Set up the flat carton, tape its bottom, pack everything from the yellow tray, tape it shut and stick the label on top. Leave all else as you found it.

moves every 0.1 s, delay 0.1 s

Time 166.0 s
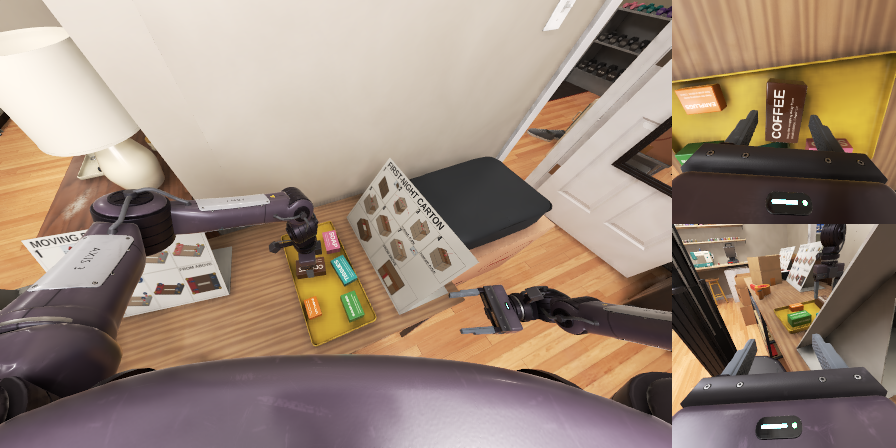C555 R579656289402521496496500600080e629562252 L477680332500600500483500599074e420576300 E500554

L499511499
hold
hold
hold
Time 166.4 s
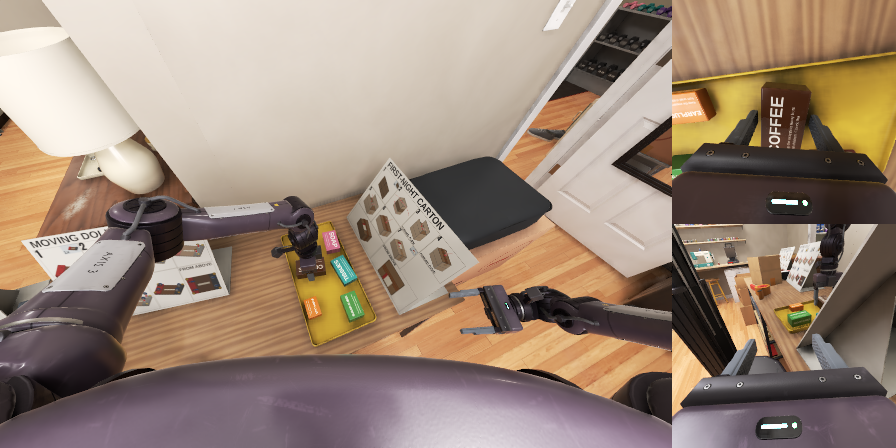C555 R579656289402521496496500600080e628562252 L477684332500600500483500599074e421578300 E500554

L499499499500500500497
hold
L500499499
L500499499500500500497
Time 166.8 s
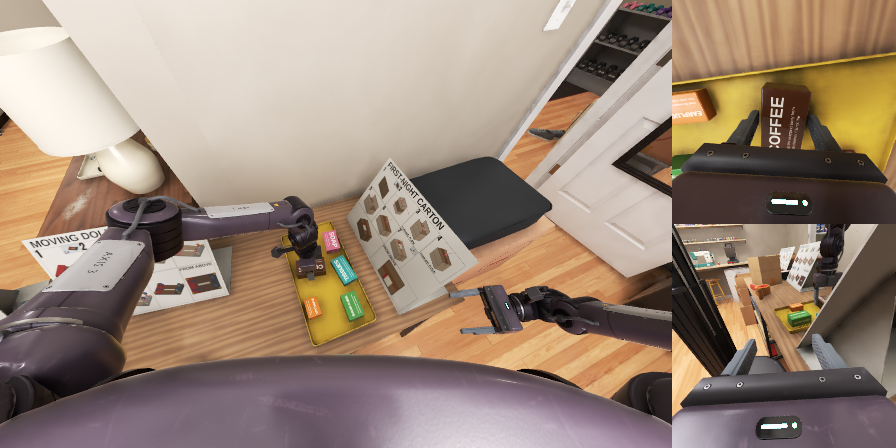C555 R579656289402521496496500600080e628562252 L477684332500600500483500599071e421578300 E500554

hold
L499499499500500500497
hold
L499500499500500500497
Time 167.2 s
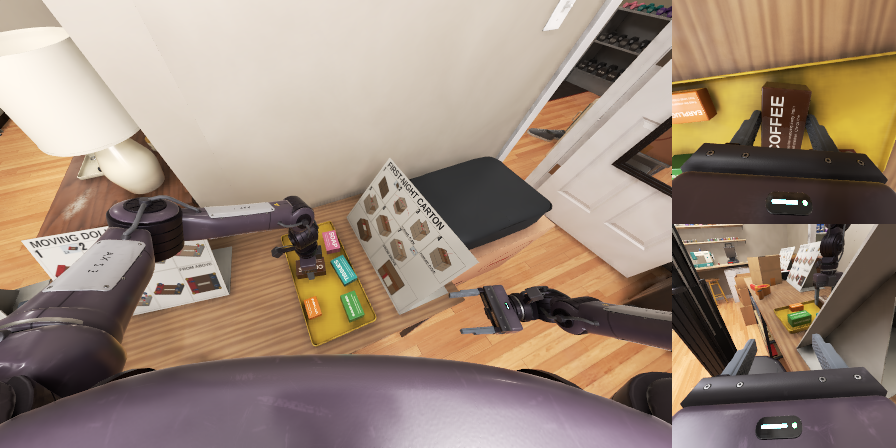C555 R579656289402521496496500600080e628562252 L477684332500600500483500599065e421578300 E500554

hold
L499499499500500500497
L499499499
L499499499500500500497
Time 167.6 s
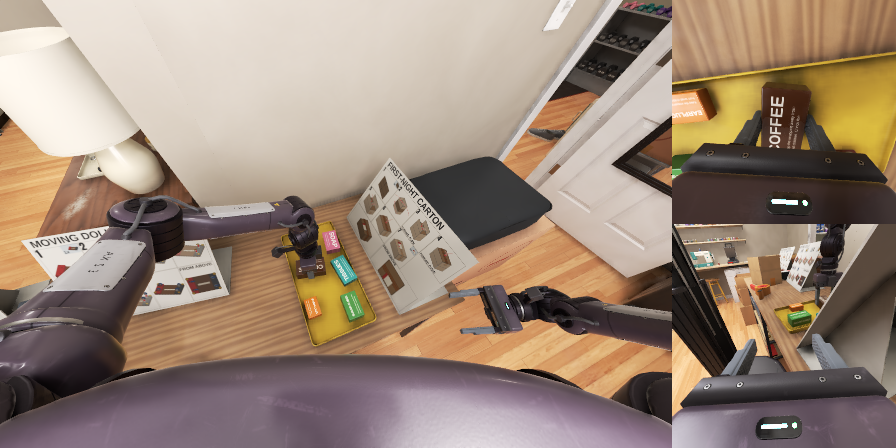C555 R579656289402521496496500600080e628562252 L477684332500600500483500599059e421578300 E500554

hold
L499500499501500500497
hold
L499500499500500499497
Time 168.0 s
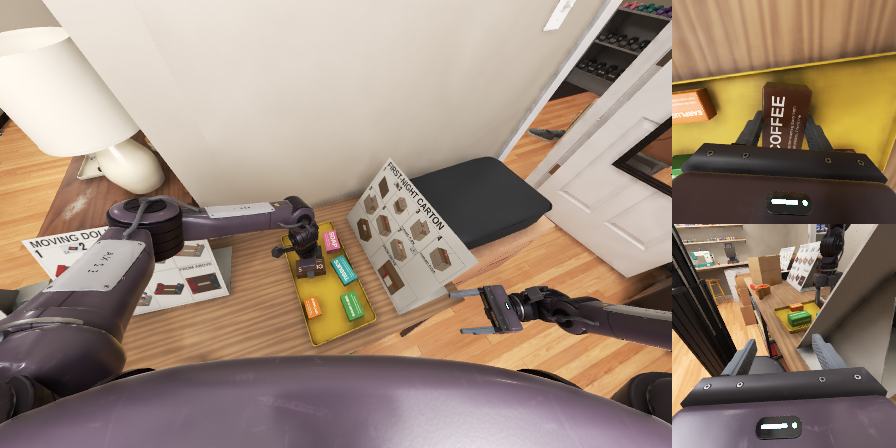C555 R579656289402521496496500600080e628562252 L477684332500600500483500599056e421578300 E500554

hold
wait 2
L499499498500500500497
hold
L500499499
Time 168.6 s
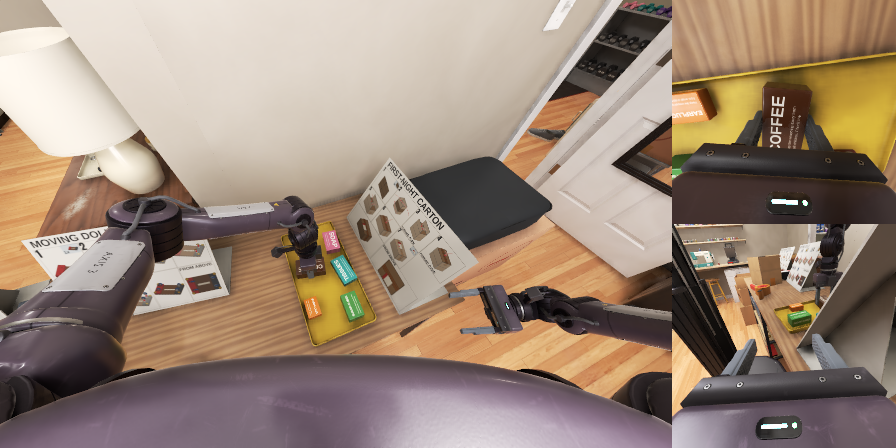C555 R579656289402521496496500600080e628562252 L477684332500600499483501599056e421578300 E500554

L500490499
L500473499e493485503
L492461497502499499500e480478500
L479457491504498498500
